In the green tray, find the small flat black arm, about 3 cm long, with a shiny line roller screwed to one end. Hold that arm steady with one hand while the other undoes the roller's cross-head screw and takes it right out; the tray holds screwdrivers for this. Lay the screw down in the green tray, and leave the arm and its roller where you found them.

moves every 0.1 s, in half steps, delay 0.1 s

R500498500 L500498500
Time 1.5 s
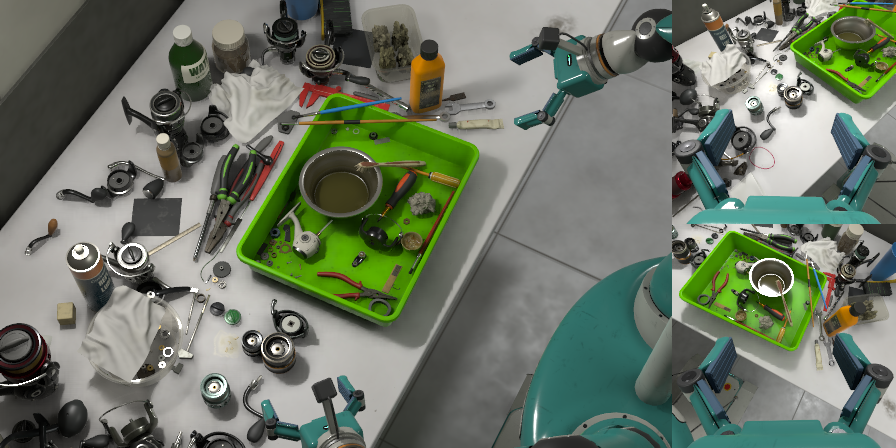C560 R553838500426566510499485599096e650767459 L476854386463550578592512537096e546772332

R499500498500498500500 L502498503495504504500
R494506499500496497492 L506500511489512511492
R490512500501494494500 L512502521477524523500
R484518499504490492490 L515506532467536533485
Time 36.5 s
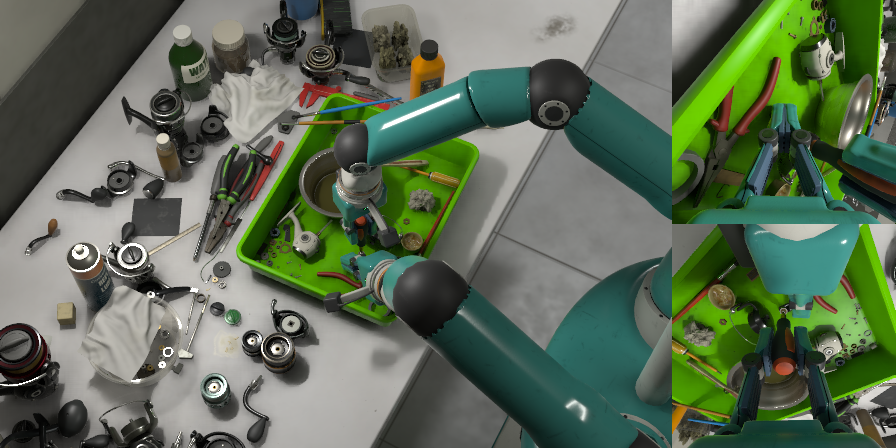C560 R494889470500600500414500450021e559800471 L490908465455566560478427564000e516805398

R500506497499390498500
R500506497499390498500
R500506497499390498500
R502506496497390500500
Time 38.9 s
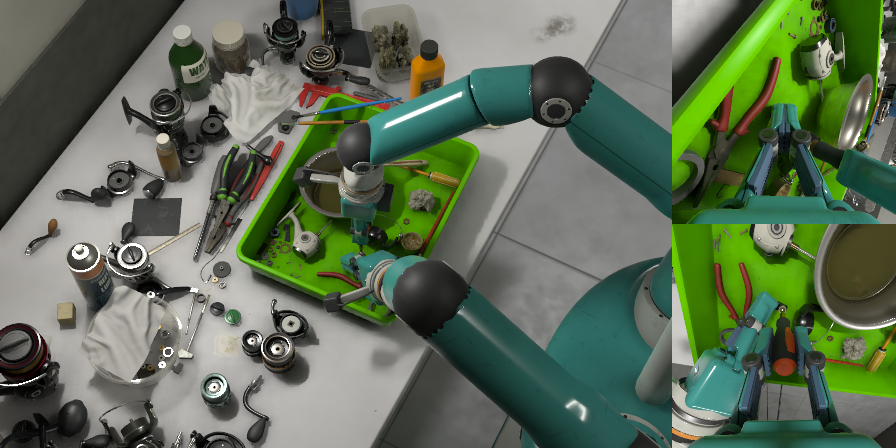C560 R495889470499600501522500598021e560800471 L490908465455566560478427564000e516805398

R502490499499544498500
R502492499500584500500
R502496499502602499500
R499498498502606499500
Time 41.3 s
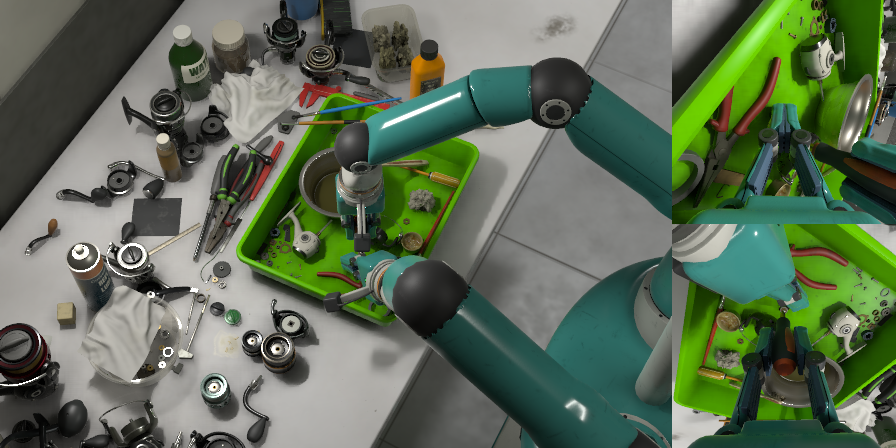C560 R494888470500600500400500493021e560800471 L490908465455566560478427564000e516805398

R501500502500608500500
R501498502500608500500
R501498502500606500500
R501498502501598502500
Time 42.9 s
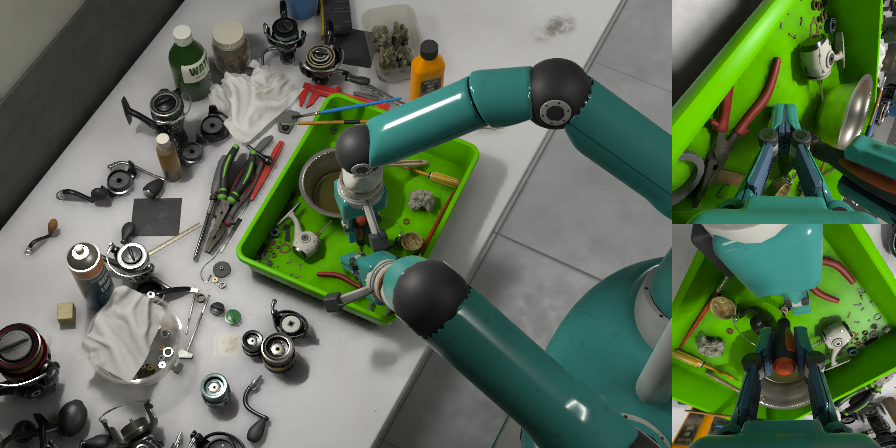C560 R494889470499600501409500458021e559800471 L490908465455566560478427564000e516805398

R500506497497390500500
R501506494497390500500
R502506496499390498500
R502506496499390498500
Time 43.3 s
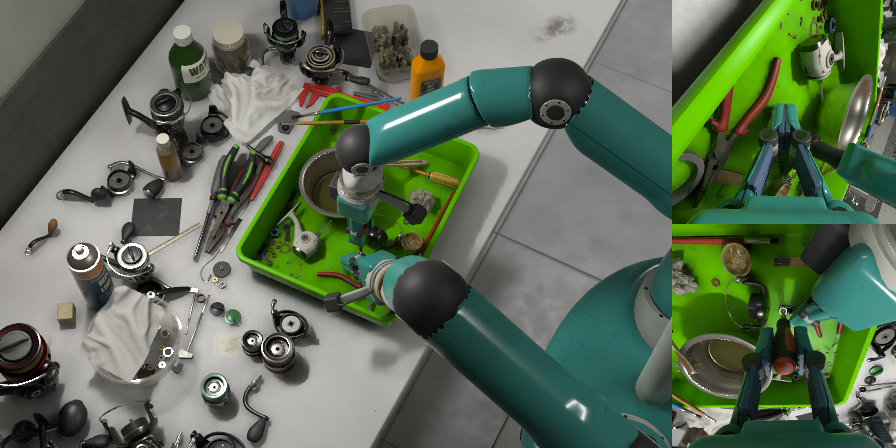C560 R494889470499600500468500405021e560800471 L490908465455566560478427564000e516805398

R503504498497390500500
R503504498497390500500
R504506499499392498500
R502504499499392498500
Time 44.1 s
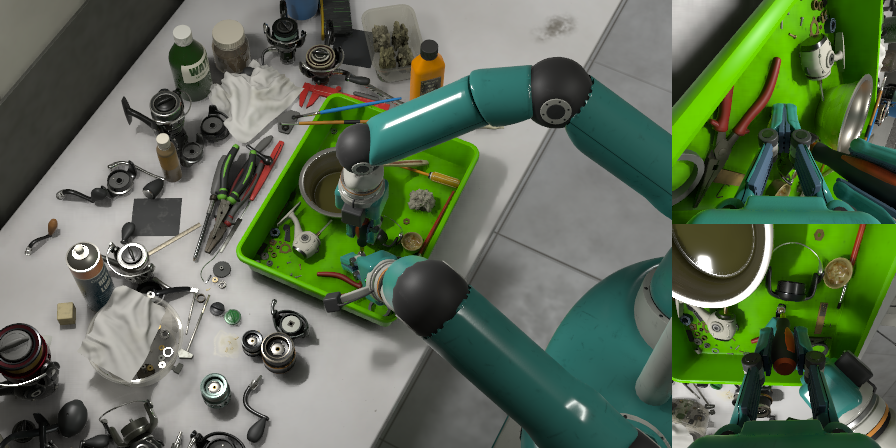C560 R495889470500600500597500475021e560800471 L490908465455566560478427564000e516805398

R503504500499390498500
R501504502499390498500
R501504502499390498500
R500504500500392500500
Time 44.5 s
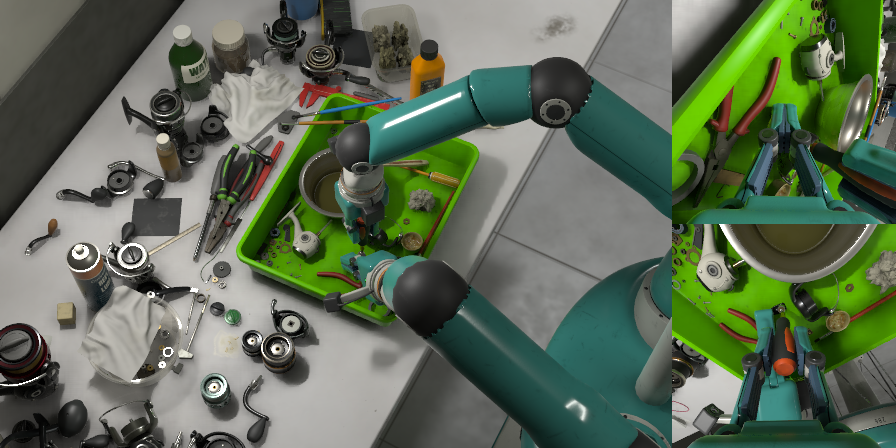C560 R495889470501600500584499553021e560800471 L490908465455566560478427564000e516805398

R500504500500392500500
R500504500499398498500
R499504498497436500500
R500506497497476500500
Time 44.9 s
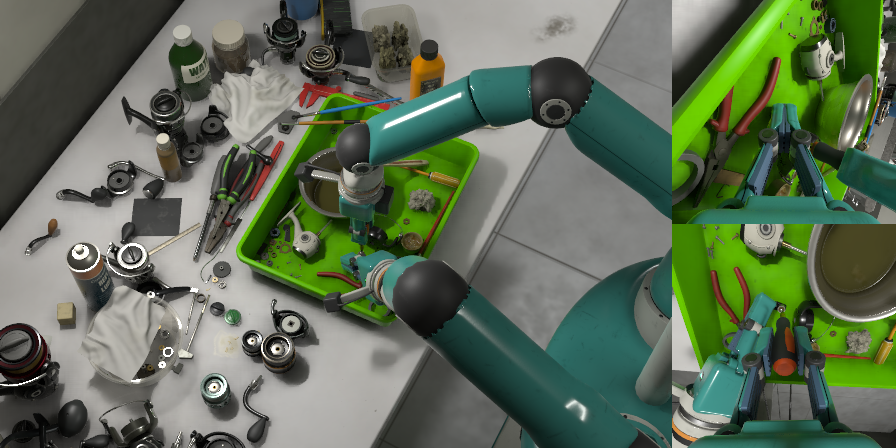C560 R495889471500600501526499597021e560800471 L490908465455566560478427564000e516805398

hold
hold
R500498497
R500492497497506500500
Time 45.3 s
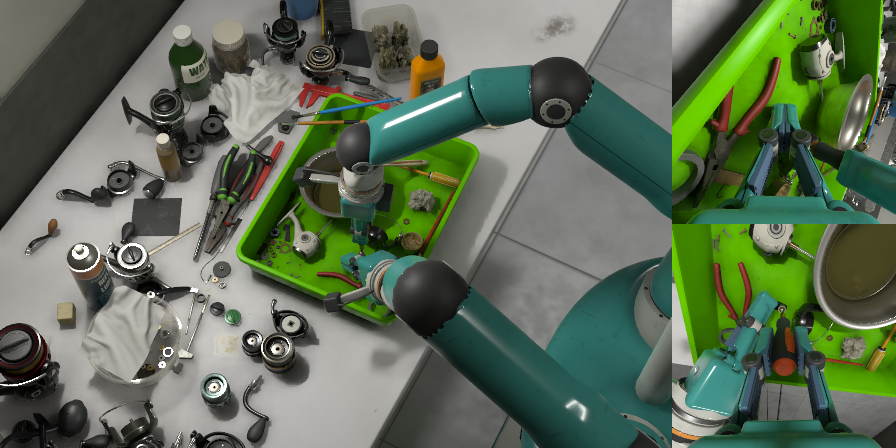C560 R495889471500600501522499598021e560800471 L490908465455566560478427564000e516805398

R502490499500544500500
R502494499500584500500
R502496499500602500500
R502498499500606500500
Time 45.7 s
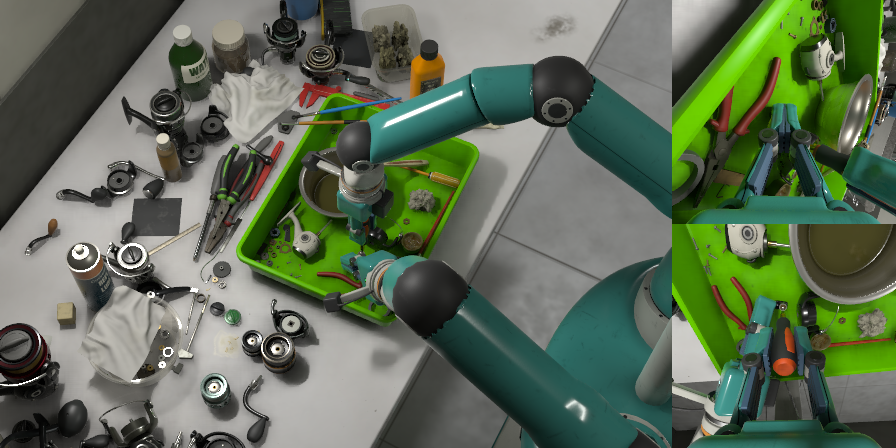C560 R495888470500600500561500579021e560799471 L490908465455566560478427564000e516805398

R502498499500606500500
R499498498500606500500
R499498498502608499500
R500498497502608499500
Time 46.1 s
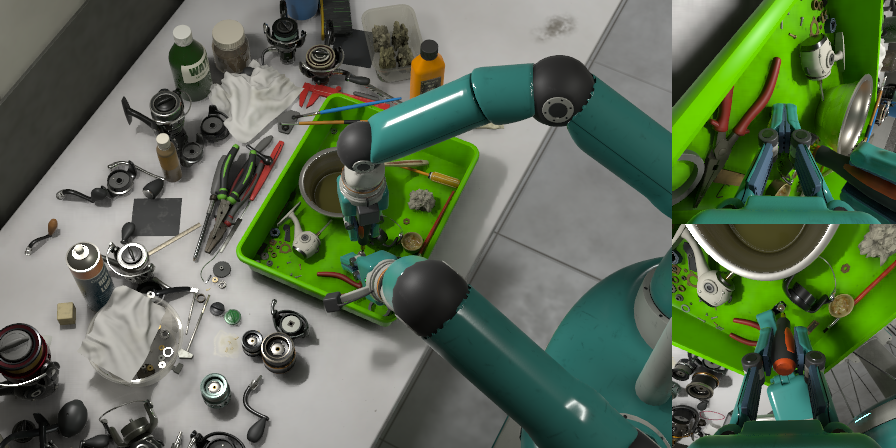C560 R495888470500600500599500510021e560799471 L490908465455566560478427564000e516805398

R499498498500606500500
R499498498500606500500
R499498498500608500500
R499500498500608500500
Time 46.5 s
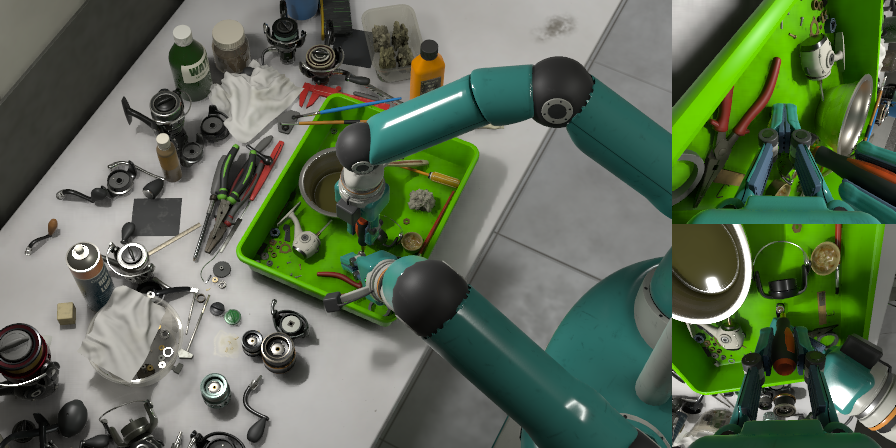C560 R495888469500600500575500434021e560799471 L490908465455566560478427564000e516805398

R497500500500606500500
R497498500500606500500
R498498501500606500500
R498498501500606500500
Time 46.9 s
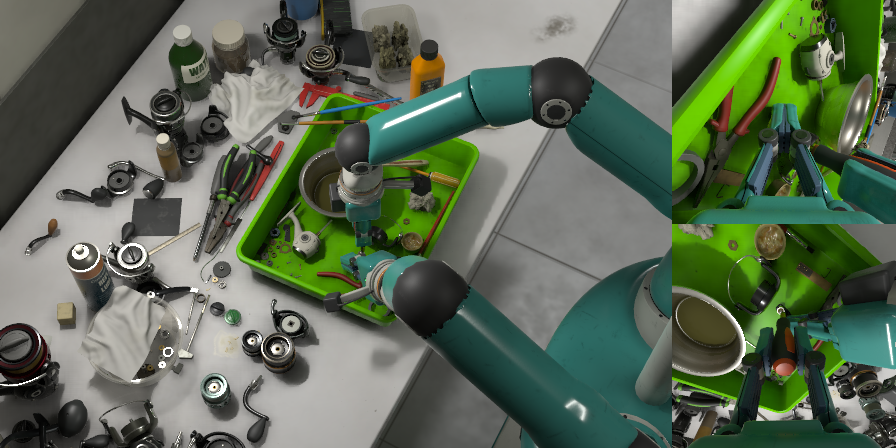C560 R495888469500600500504500400021e560799470 L490908465455566560478427564000e516805398

R498498501502608499500
R498498501502608499500
R498498501500606500500
R498498501501606502500
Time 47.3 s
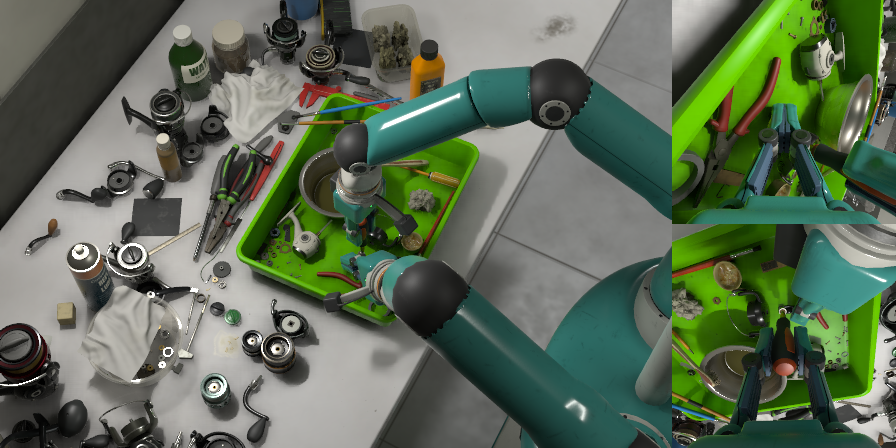C560 R494888469500600500437500422021e559800470 L490908465455566560478427564000e516805398

R500498503501608502500
R501498502500608500500
R501498502500606500500
R500500503500606500500
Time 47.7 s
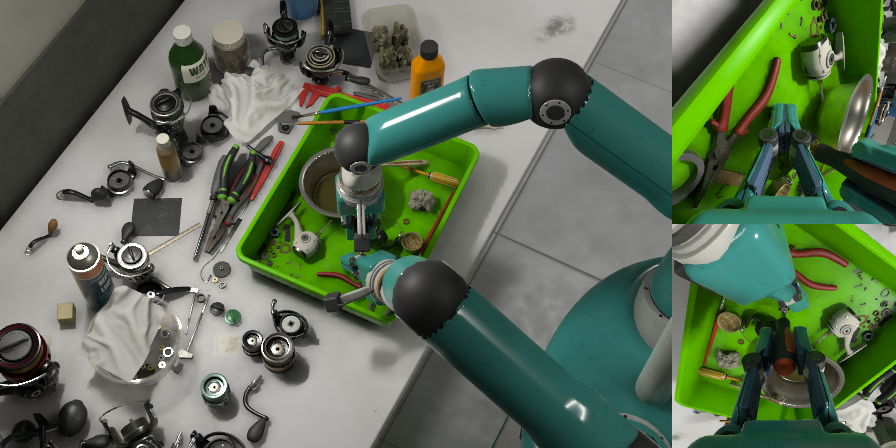C560 R494888470500600500400500503021e560800470 L490908465455566560478427564000e516805398

R500498503500606500500
R501498502500608500500
R501498502501608502500
R501500502501598502500
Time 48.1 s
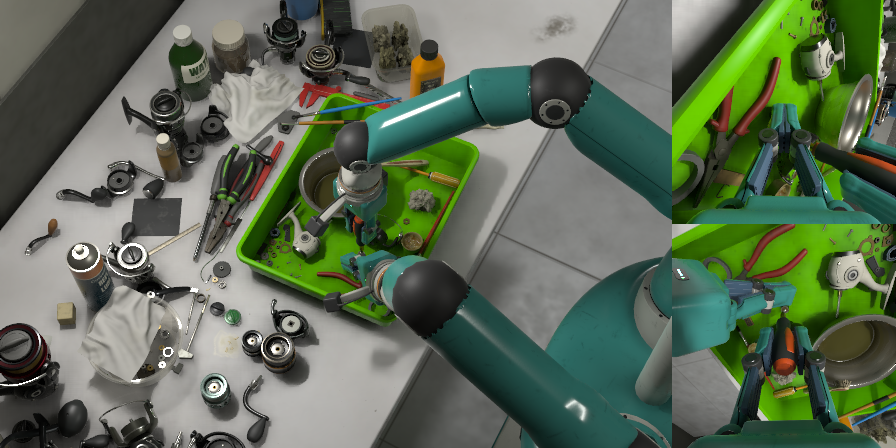C560 R495889470500600500434500575021e560800471 L490908465455566560478427564000e516805398

R503504500500560500500
R502508499500514500500
R499506498500458500500
R497506500499414498500
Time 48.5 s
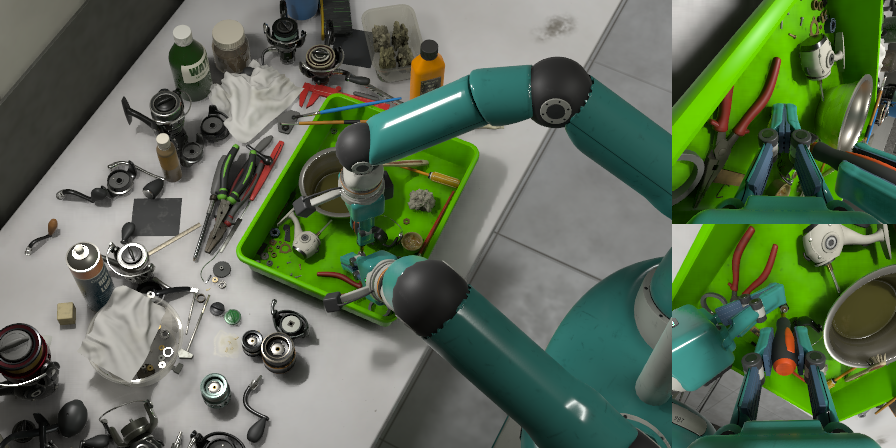C560 R495889470500600500460499592021e560800471 L490908465455566560478427564000e516805398

R499506498499396498500
R499506498500392500500
R499506498500390500500
R499506498499390498500
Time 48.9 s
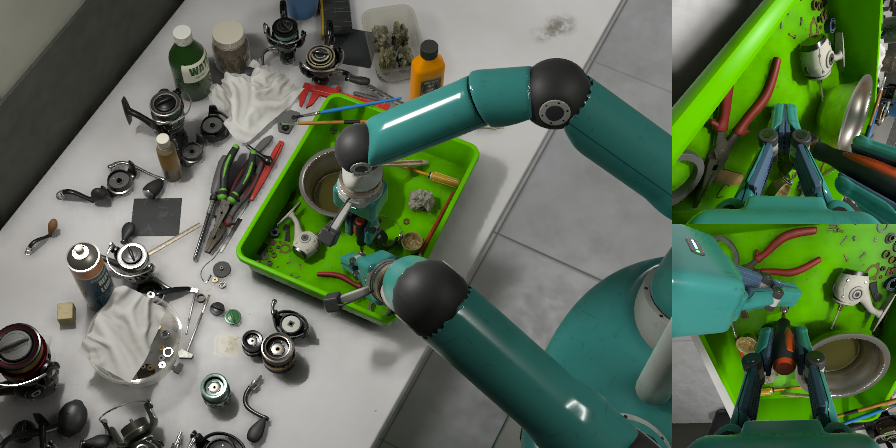C560 R495889470500600500412500547021e559800471 L490908465455566560478427564000e516805398

R499506496499390498500
R499506496498390501500
R500506497498390501500
R500504497497392500500
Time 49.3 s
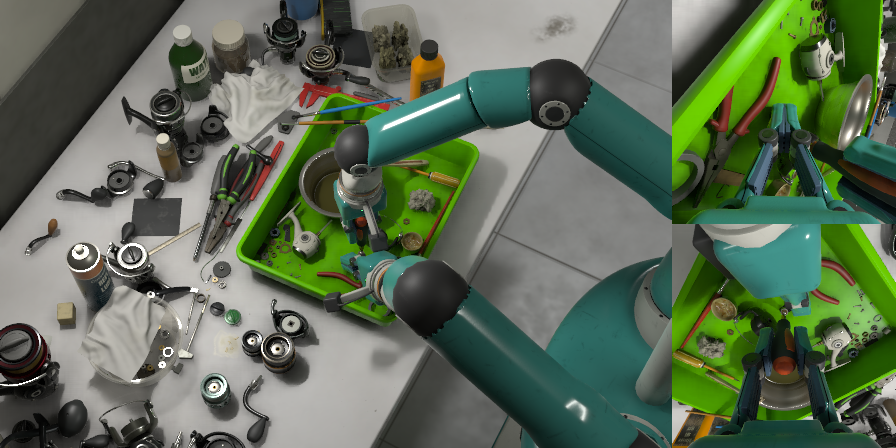C560 R495889470500600501409500458021e559800470 L490908465455566560478427564000e516805398

R500504497499392498500
R500504497500390500500
R500504497498390501500
R500504497497390500500
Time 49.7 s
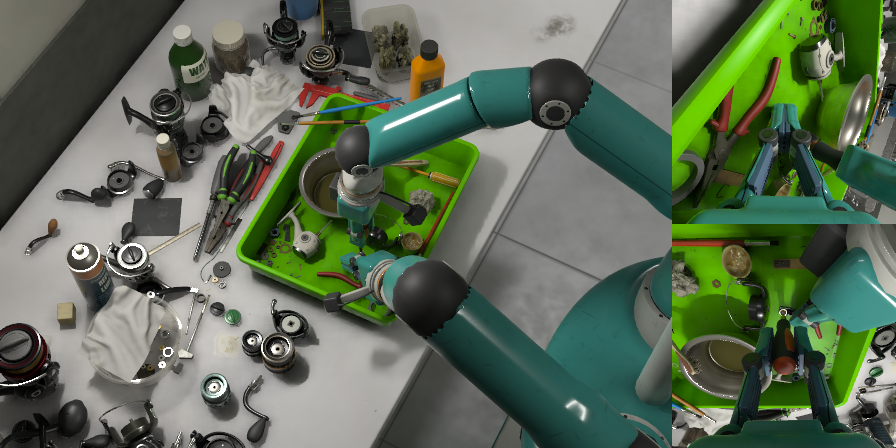C560 R495889469500600501468501405021e559800470 L490908465455566560478427564000e516805398

R502504499499390498500
R502504499499390498500
R502504499499390498500
R502504499497390500500
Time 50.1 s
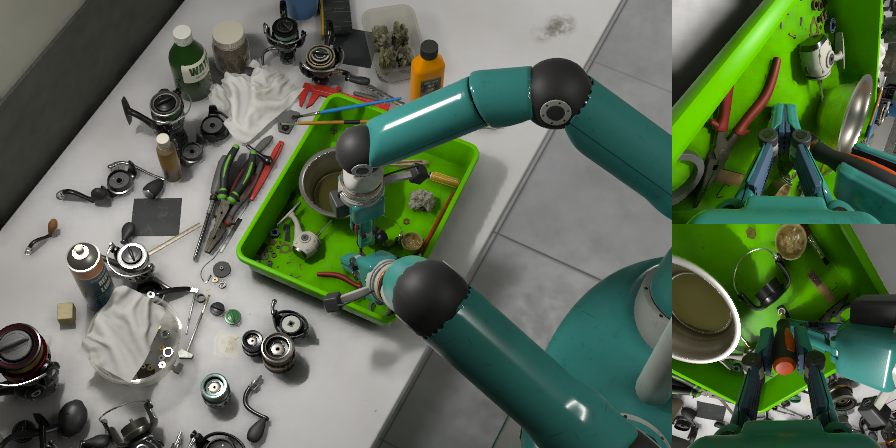C560 R495889469500600500548500412021e560800470 L490908465455566560478427564000e516805398

R503504500497392500500
R503504500500392500500
R503504500500390500500
R502504499499390498500
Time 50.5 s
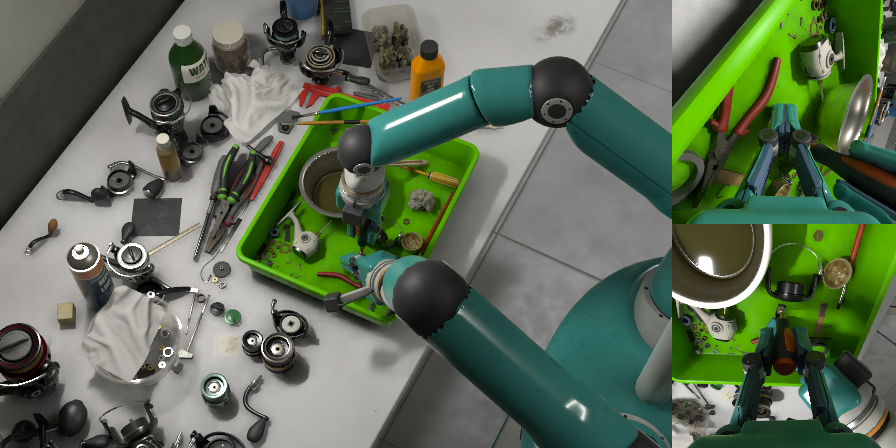C560 R495889470500600501597501474021e560799471 L490908465455566560478427564000e516805398

R500504500499390498500
R500504500499390498500
R498504501499390498500
R498504501497392500500
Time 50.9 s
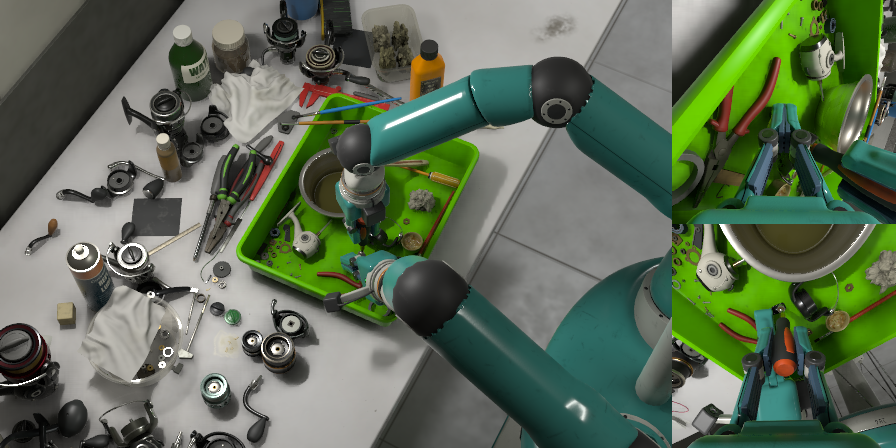C560 R495889470500600501585499553021e560799471 L490908465455566560478427564000e516805398

R498504501497392500500
R499504498498398501500
R499504498500436500500
R500504497499476498500
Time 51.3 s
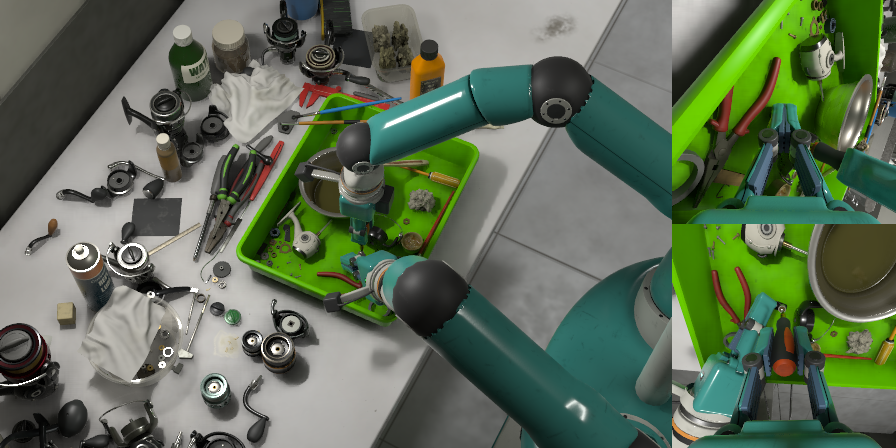C560 R495889470500600501526499597021e560800471 L490908465455566560478427564000e516805398

hold
hold
R500498497
R500492497497506500500
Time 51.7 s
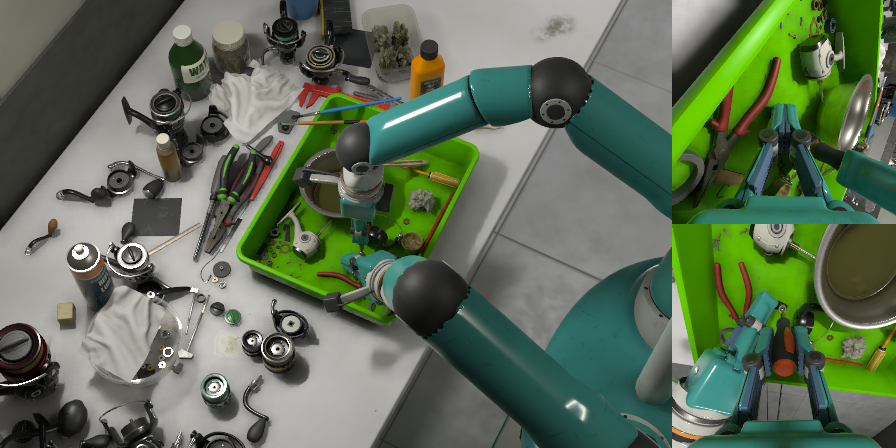C560 R495889470500600501522499598021e560800471 L490908465455566560478427564000e516805398

R500490497500544500500
R502494499500584500500
R502498499500602500500
R500498500500606500500
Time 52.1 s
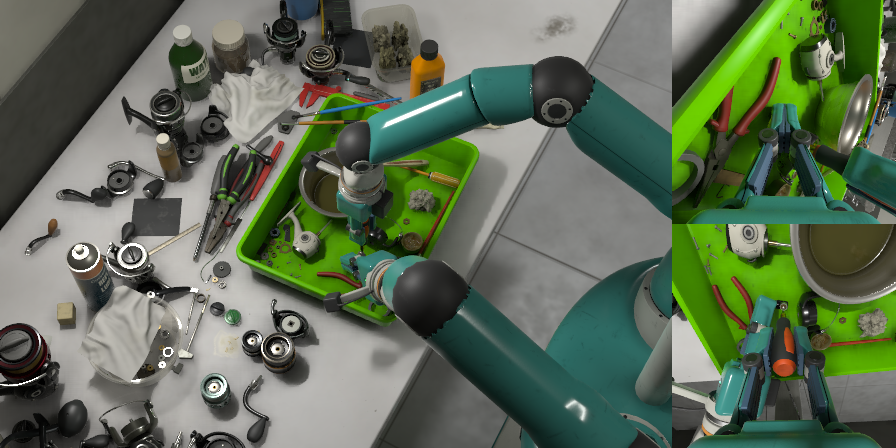C560 R495888470500600500561500580021e560799471 L490908465455566560478427564000e516805398

R499498498500606500500
R500498497502606499500
R500498497502608499500
R499498498501608502500
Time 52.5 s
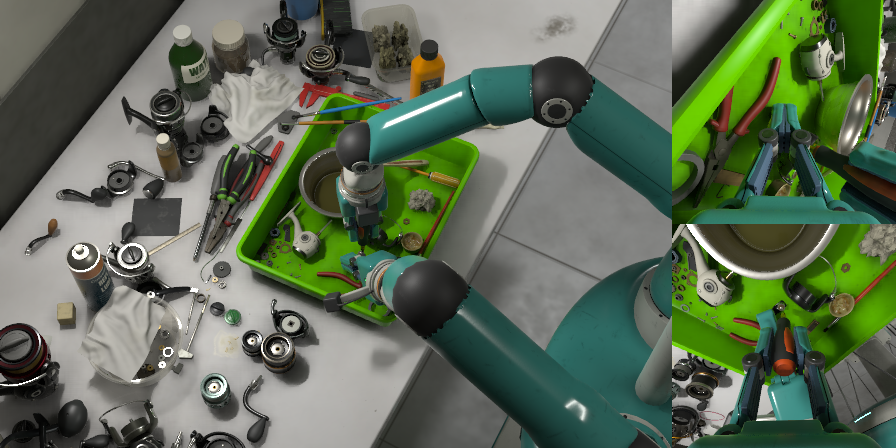C560 R495888469500600500599500510021e560799471 L490908465455566560478427564000e516805398

R500498500500606500500
R500498500500606500500
R499500498500606500500
R499500498500606500500
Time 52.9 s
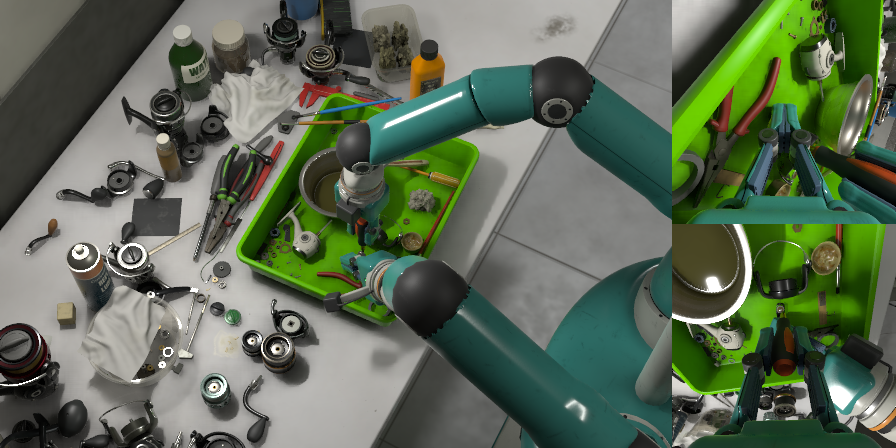C560 R495888469500600500582500442021e560799470 L490908465455566560478427564000e516805398

R499498498500608500500
R498498501500608500500
R498498501500606500500
R498498501500606500500
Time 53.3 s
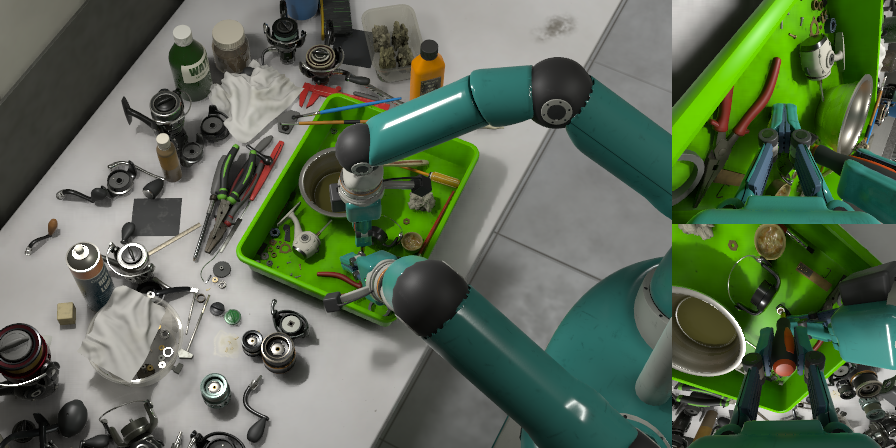C560 R495888469500600500504500400021e560799470 L490908465455566560478427564000e516805398

R500498500500606500500
R500498500500606500500
R498498501500606500500
R498500501500600500500
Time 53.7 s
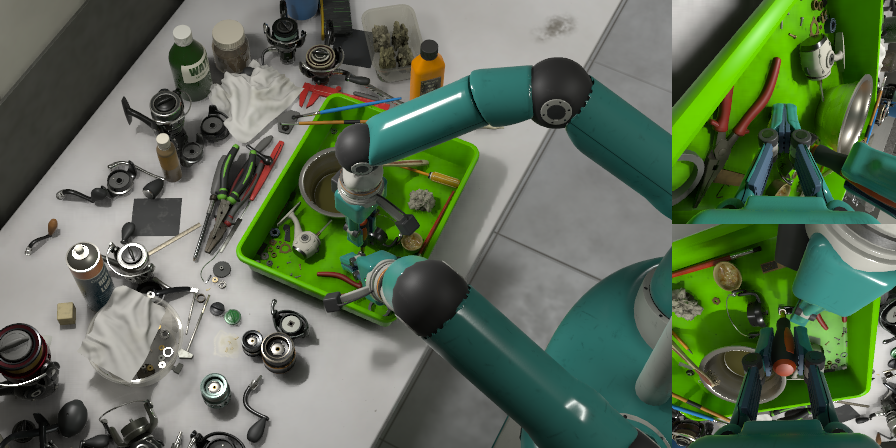C560 R495888469500600500430500428021e560799470 L490908465455566560478427564000e516805398

R498506501500562500500
R500508500500514500500
R500506500500458500500
R502500499500414500500
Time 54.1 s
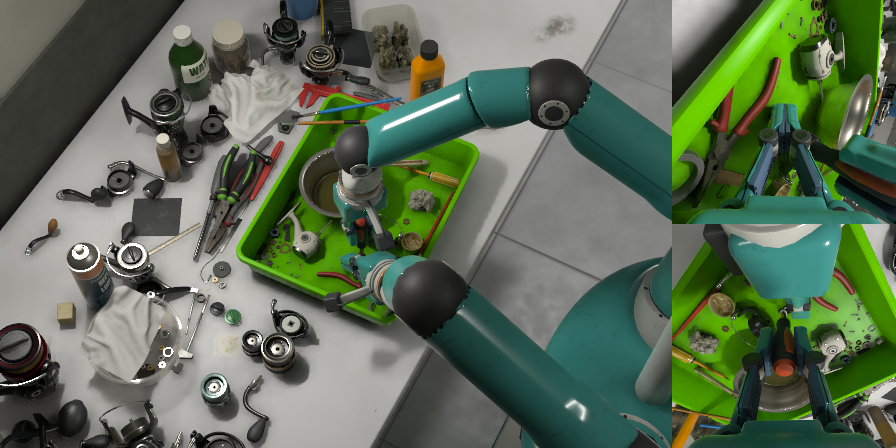C560 R494890469500600500412500453021e559800470 L490908465455566560478427564000e516805398

R502498499500398500500
R502498499500394500500
R502498499500394500500
R500496500500394500500
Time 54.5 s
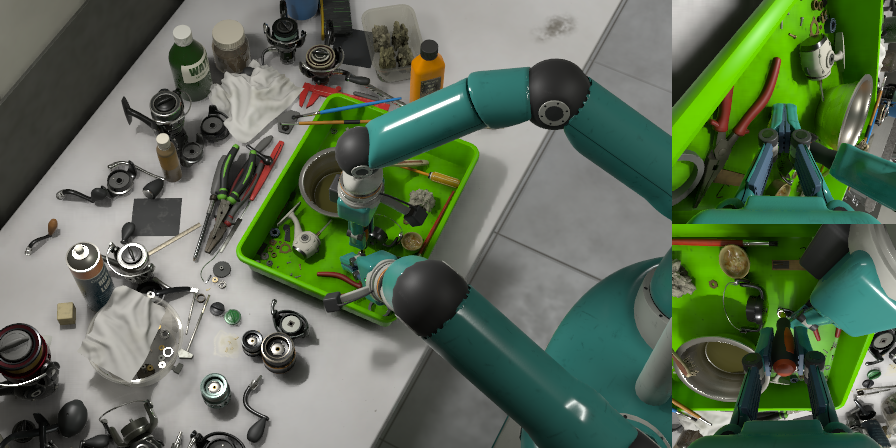C560 R495890469500600500470500405021e559800470 L490908465455566560478427564000e516805398

R501496502500394500500
R503498500500394500500
R503498500500394500500
R500498500500392500500
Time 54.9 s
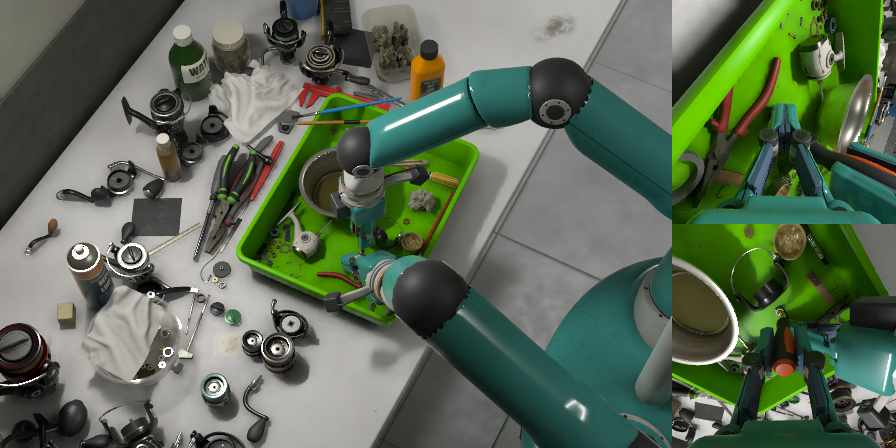C560 R495890469500600500548500412021e560800471 L490908465455566560478427564000e516805398

R501498502500392500500
R501498502500394500500
R500498503500394500500
R500498503500394500500
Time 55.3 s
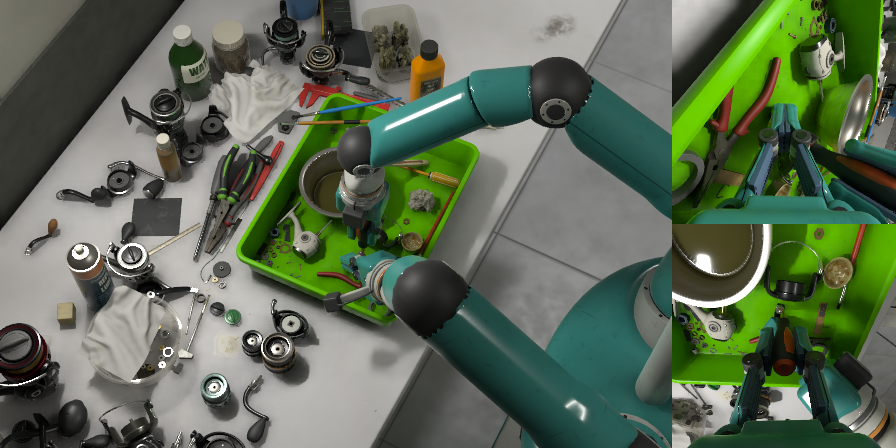C560 R495890469500600500597500475021e560800471 L490908465455566560478427564000e516805398

R500498503500394500500
R498498501500392500500
R498498501500392500500
R498498501500394500500
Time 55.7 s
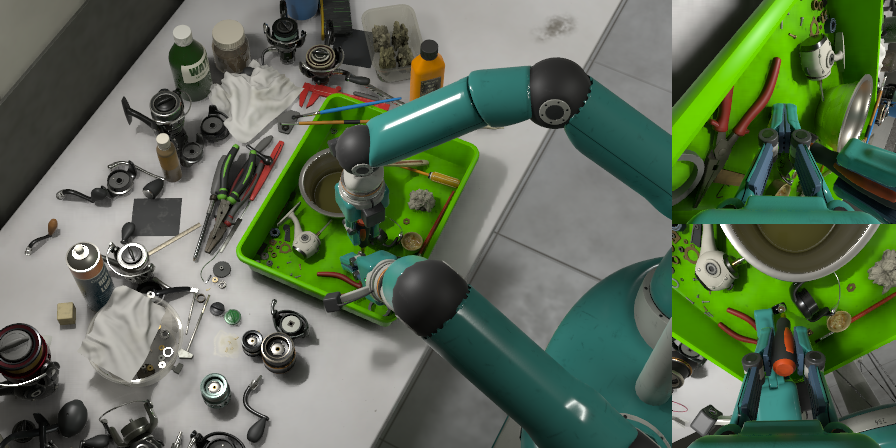C560 R495890470500600500589500545021e560800471 L490908465455566560478427564000e516805398

R498498501498394501500
R498498501498400501500
R500498500500438500500
hold
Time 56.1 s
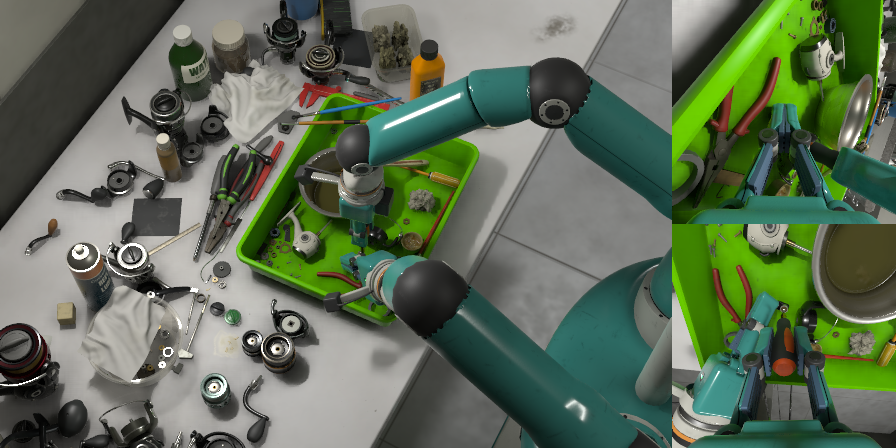C560 R495890470500600500525500597021e559800471 L490908465455566560478427564000e516805398

hold
R500498500500500500500
hold
R498494501
R496488501500506500500
R496490501500544500500
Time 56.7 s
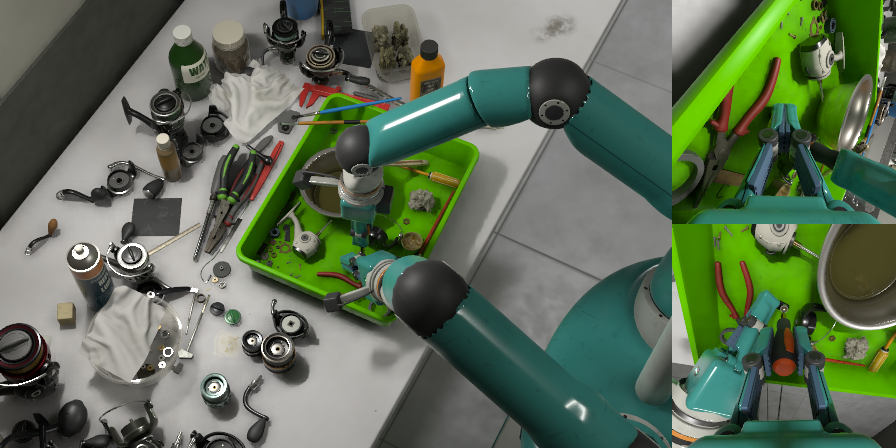C560 R495890470500600500522500598021e559800471 L490908465455566560478427564000e516805398

R498494501501586502500
R503498500501604502500
R503498500500606500500
R502498499500606500500
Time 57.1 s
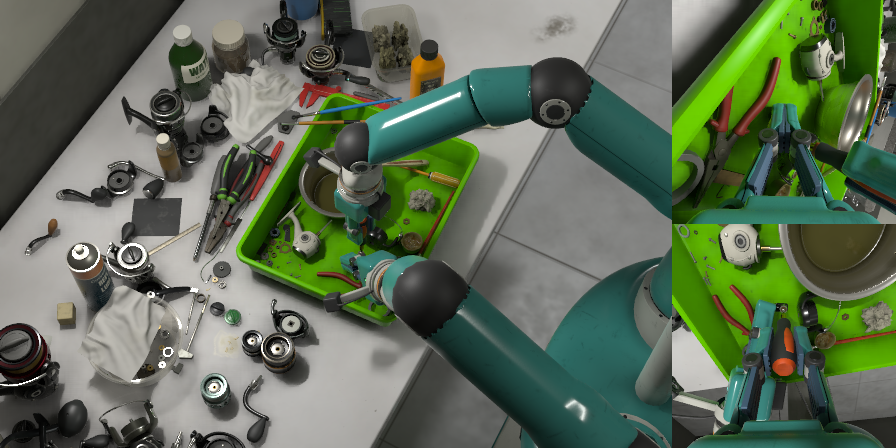C560 R495889470500600500569500573021e560800471 L490908465455566560478427564000e516805398

R500498500500606500500
R502498499500606500500
R502500499500606500500
R502498499500606500500
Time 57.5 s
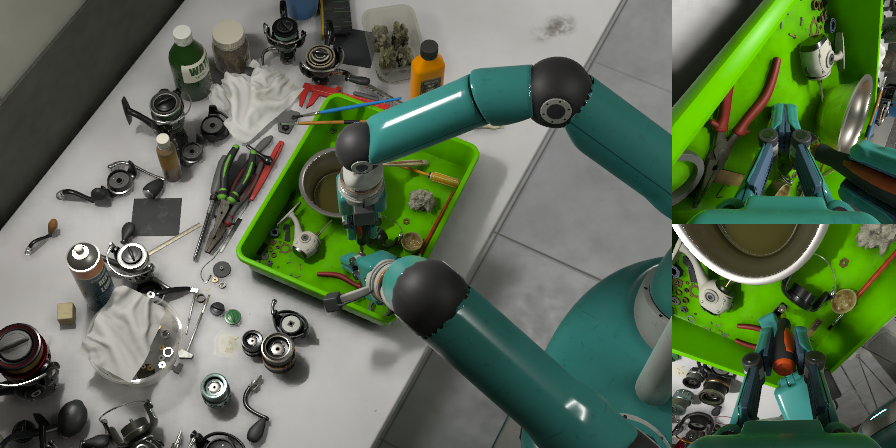C560 R495889470500600500600500500021e560799471 L490908465455566560478427564000e516805398

R500498500500608500500
R499498498500608500500
R499498498500606500500
R499498498500606500500
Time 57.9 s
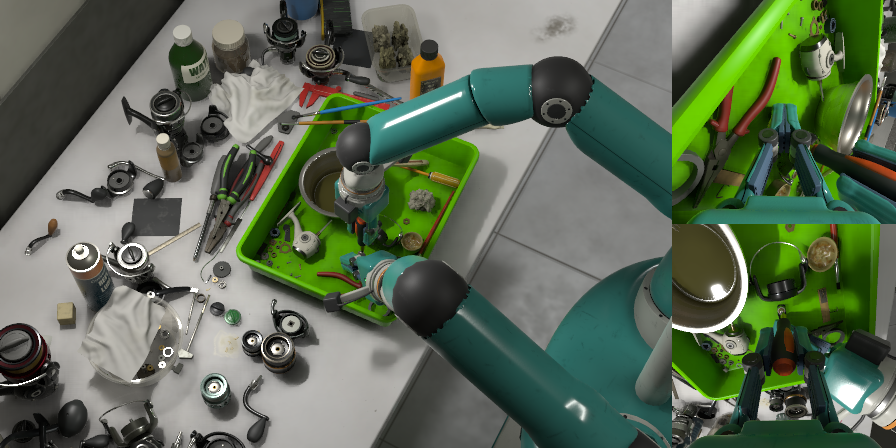C560 R495889470500600500575500434021e560799471 L490908465455566560478427564000e516805398

R499498498500606500500
R499500498500606500500
R500500500500608500500
R500498500500608500500
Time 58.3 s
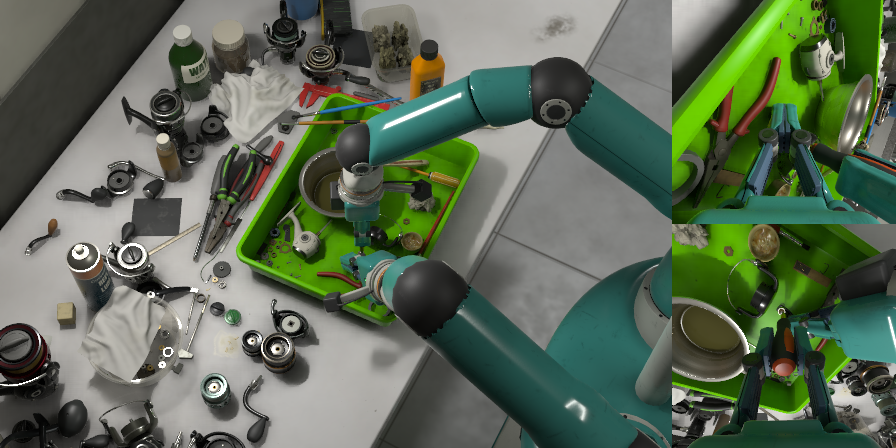C560 R495889469500600500494500400021e560800470 L490908465455566560478427564000e516805398

R500498500500606500500
R497498500500606500500
R497500500500600500500
R500504500500562500500
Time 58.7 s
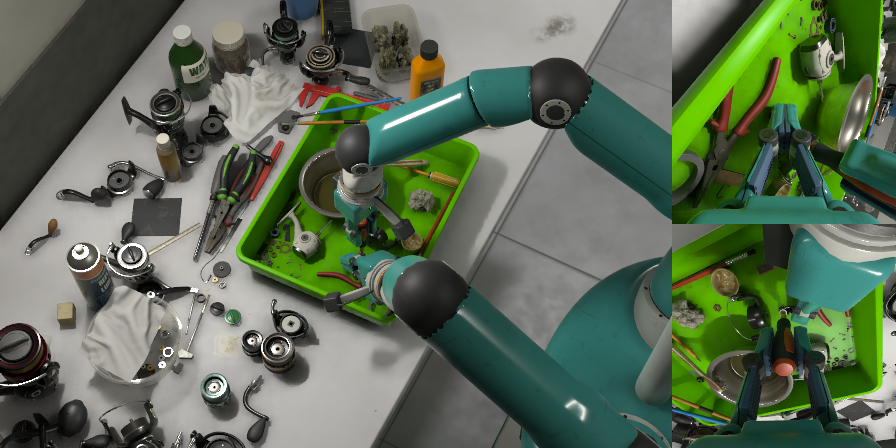C560 R495889469500600500423500436021e560800470 L490908465455566560478427564000e516805398

R500508500500514500500
R501506502500458500500
R501500502500414500500
R501500502500396500500
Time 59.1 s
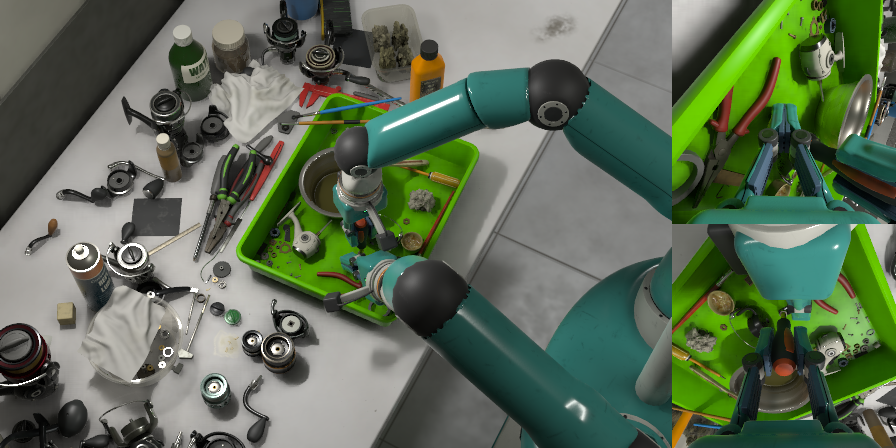C560 R494890469500600500415500447021e559800470 L490908465455566560478427564000e516805398

R501500502500392500500
R503500500500392500500
R501500502500394500500
R500500500500394500500
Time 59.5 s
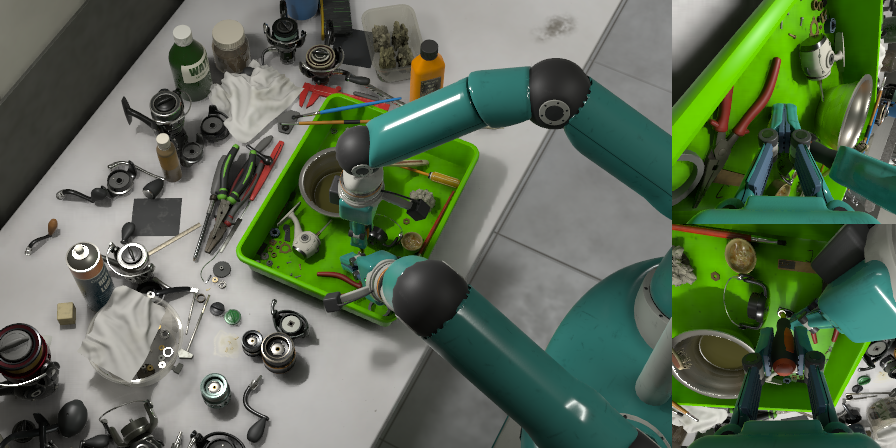C560 R495890469500600500480500402021e559800471 L490908465455566560478427564000e516805398

R500500500500394500500
R501500502500392500500
R501500502500392500500
R500500503500394500500
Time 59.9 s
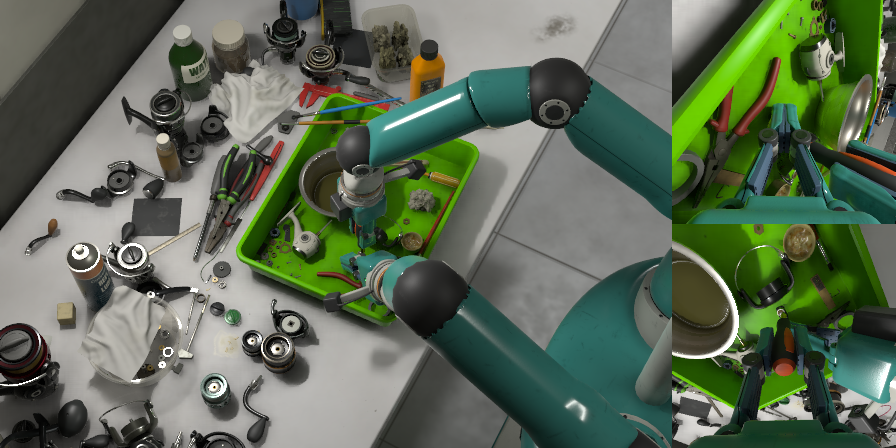C560 R495890469500600500549500413021e560800471 L490908465455566560478427564000e516805398

R498500501500394500500
R498500501500394500500
R498500501501392502500
R498500501501392502500
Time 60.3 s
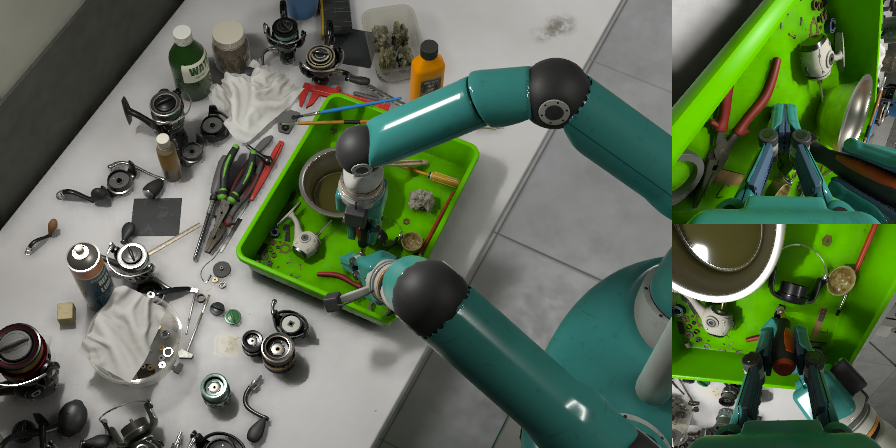C560 R495890470500600500599499486021e559800471 L490908465455566560478427564000e516805398

R498500501500394500500
R498500501500394500500
R497500500498394501500
R497500500498392501500
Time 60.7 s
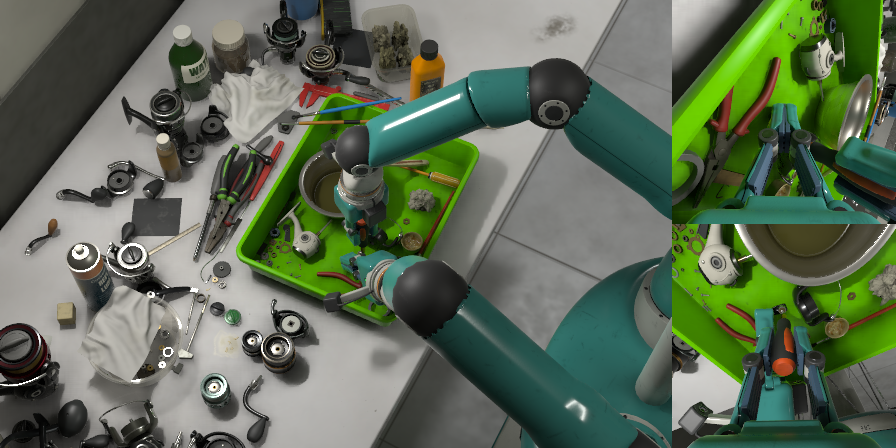C560 R495890470500600501578500562020e559800471 L490908465455566560478427564000e516805398

R497500500500400500500
R498500501500438500500
hold
hold
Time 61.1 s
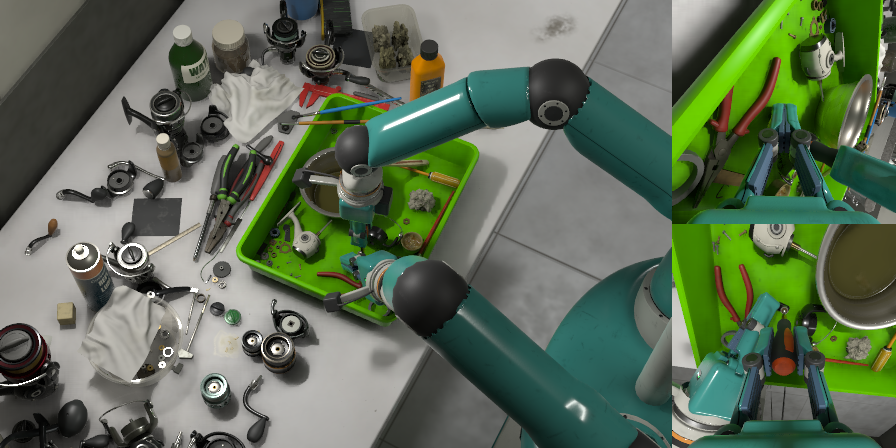C560 R495890470500600500522500598020e559800471 L490908465455566560478427564000e516805398

hold
R500490500
R498482501
R496484501
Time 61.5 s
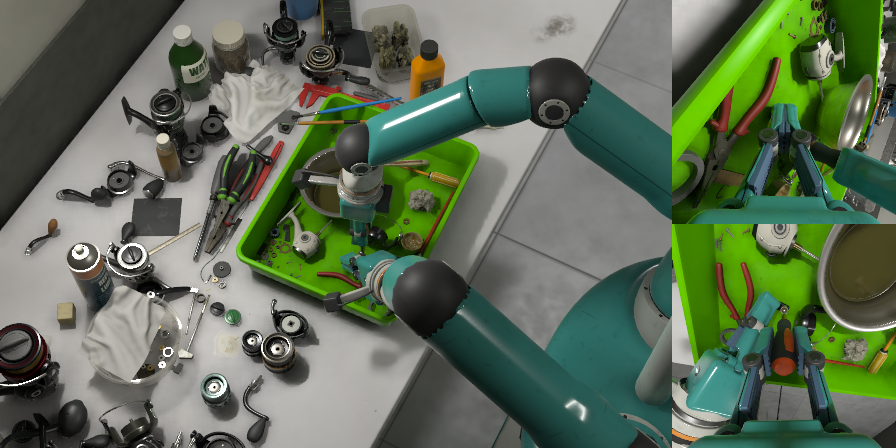C560 R495890470500600500521500598020e559800471 L490908465455566560478427564000e516805398

R492492503500508500500
R495498504500546500500
R500500503500586500500
R502498503500602500500
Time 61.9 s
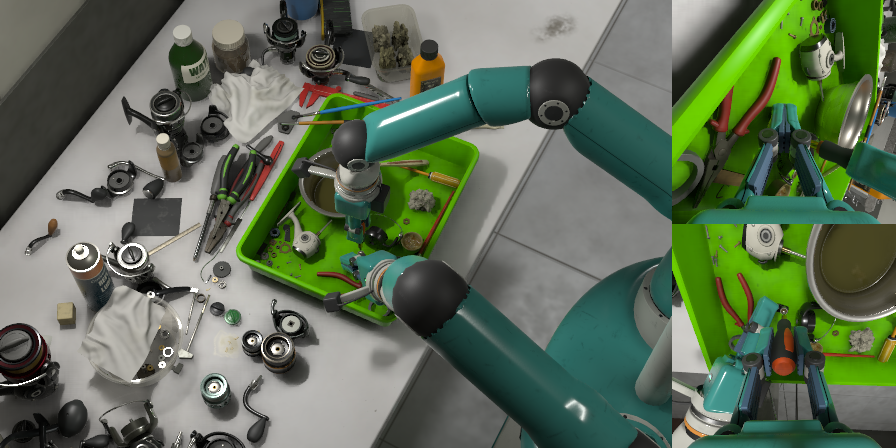C560 R494888471500600500544500590020e559800471 L490908465455566560478427564000e516805398

R502498503500606500500
R503498500500608500500
R503498500500606500500
R503498500500606500500
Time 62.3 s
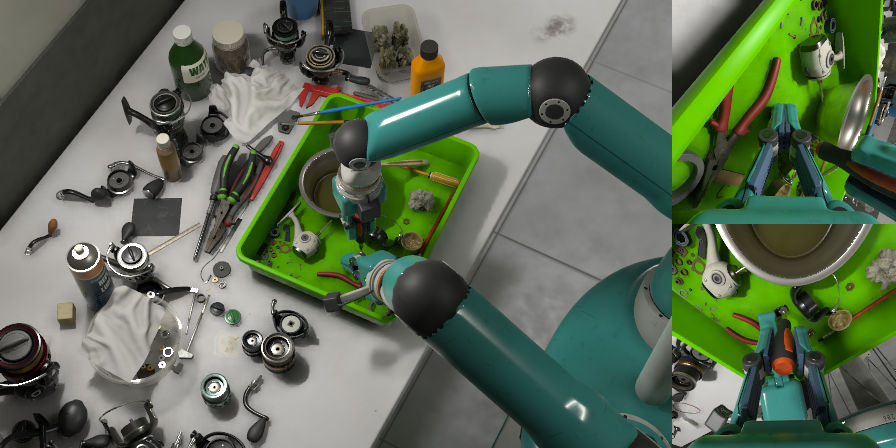C560 R494888471500600500595500530020e560800471 L490908465455566560478427564000e516805398

R503498500500606500500
R503498500500606500500
R503498498500608500500
R503498498500608500500
